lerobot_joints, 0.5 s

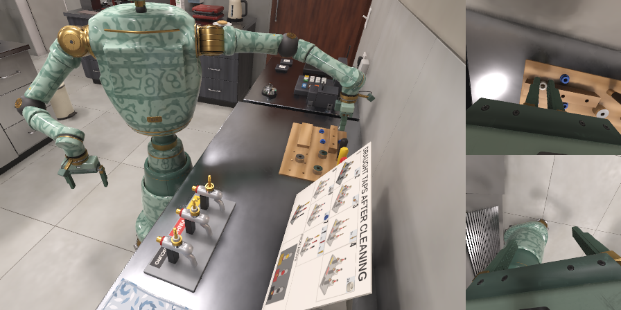R joints 18 47 -45 116 77 -109 84, 327 -250 822, 0 0 -100, 0 -100 0, 110. L joints 113 101 -126 55 120 -82 44, 201 788 958, 3 7 -100, 91 -41 0, 15. Torso joints 390. Base. Camera 1133 197 1561, -78 10 -61, 11 99 2
{"right_j1.pos": 18.4, "right_j2.pos": 46.7, "right_j3.pos": -44.8, "right_j4.pos": 116.2, "right_j5.pos": 77.2, "right_j6.pos": -109.4, "right_j7.pos": 84.3, "right_grip.pos": 100, "left_j1.pos": 112.8, "left_j2.pos": 100.8, "left_j3.pos": -125.6, "left_j4.pos": 54.9, "left_j5.pos": 119.5, "left_j6.pos": -82.0, "left_j7.pos": 43.8, "left_grip.pos": 14, "t1.pos": 390.4, "forward.pos": 0.0, "left.pos": 0.0, "turn_left.pos": 0.0}

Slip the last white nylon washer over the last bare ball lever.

{"right_j1.pos": 18.4, "right_j2.pos": 46.7, "right_j3.pos": -44.8, "right_j4.pos": 116.2, "right_j5.pos": 77.2, "right_j6.pos": -109.4, "right_j7.pos": 84.3, "right_grip.pos": 100, "left_j1.pos": 105.0, "left_j2.pos": 109.1, "left_j3.pos": -104.4, "left_j4.pos": 86.7, "left_j5.pos": 113.8, "left_j6.pos": -98.4, "left_j7.pos": 74.2, "left_grip.pos": 10, "t1.pos": 390.4, "forward.pos": -0.1, "left.pos": 0.0, "turn_left.pos": 0.0}
